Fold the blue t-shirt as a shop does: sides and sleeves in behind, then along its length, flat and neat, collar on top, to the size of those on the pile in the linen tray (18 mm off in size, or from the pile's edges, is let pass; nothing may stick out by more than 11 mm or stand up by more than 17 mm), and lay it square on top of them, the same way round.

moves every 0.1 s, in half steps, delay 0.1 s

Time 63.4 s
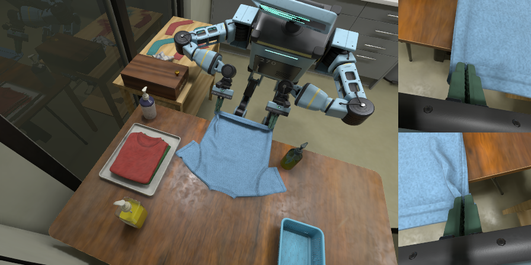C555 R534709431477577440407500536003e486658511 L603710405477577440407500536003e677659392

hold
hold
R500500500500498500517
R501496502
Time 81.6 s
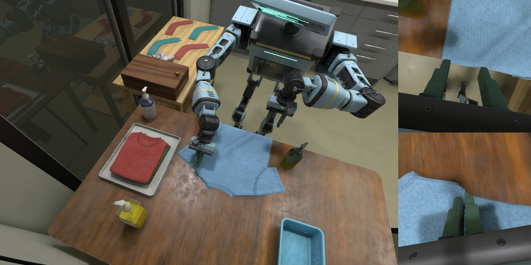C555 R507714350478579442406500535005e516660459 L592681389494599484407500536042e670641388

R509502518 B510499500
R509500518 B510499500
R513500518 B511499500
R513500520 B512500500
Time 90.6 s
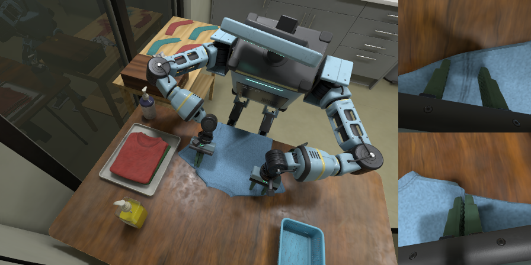C555 R507715351478579443407499536003e462640426 L573717324493598484408500539042e654659334

hold
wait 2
L500502500
L500504500
hold
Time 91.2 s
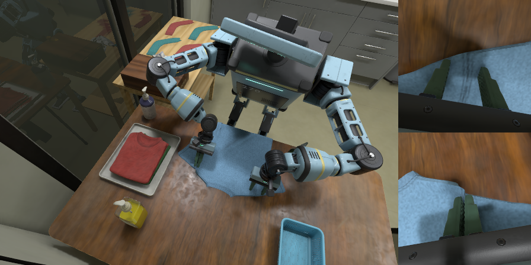C555 R507715351478579443407499536003e462640426 L573718323493598484408500539042e654659334

hold
hold
L500502500
L500504500
hold
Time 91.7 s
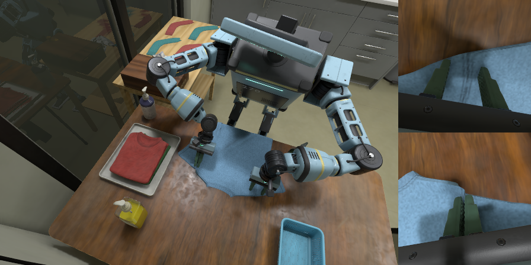C555 R507715351478579443407499536003e462640426 L573718324493598484408500539042e654659334

hold
hold
L500502500
L500504500
hold
L500504500
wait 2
L497504502500500500492
L492504503500500500490
L492504503500500500490
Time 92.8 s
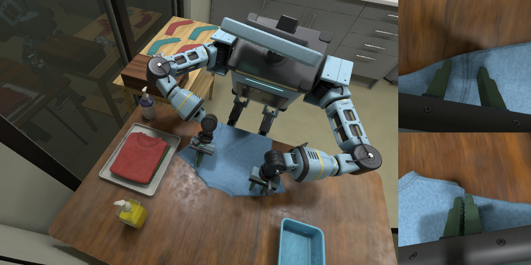C555 R507715351478579443407499536003e462640426 L573719324493598484408500539033e653660334

L492504503500500500490
L492504503500500500490
L492504503500500500490
L492504503
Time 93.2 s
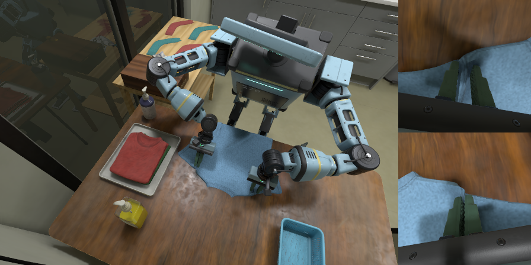C555 R507715351478579443407499536003e462640426 L571719324494598484408500539013e651660334

L491504504501500502494
L491504504501500502494
L491504504
hold
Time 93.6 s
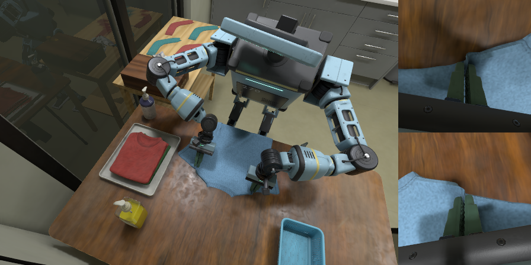C555 R507715351478579443407499536003e462640426 L569719325493598484408500539004e650660334

L496504501
hold
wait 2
R498500491502502499500 L499498496
R500500483 L499492488498498501500
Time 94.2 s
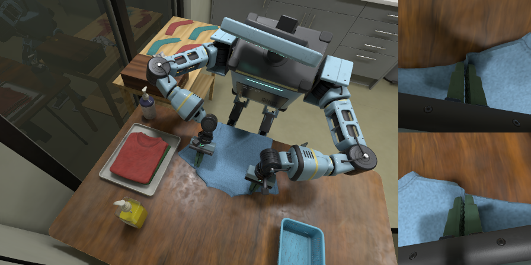C555 R507715351478579443407499536003e462640426 L569719325493598484408500539004e649660334

R499500478503502498500 L500490483496498501495
R498500474503500498500 L500492480496498501500e500488497
R499500471503498498500e513492483 L501496477497496502500
R497500470504498499500 L501498474497496502500
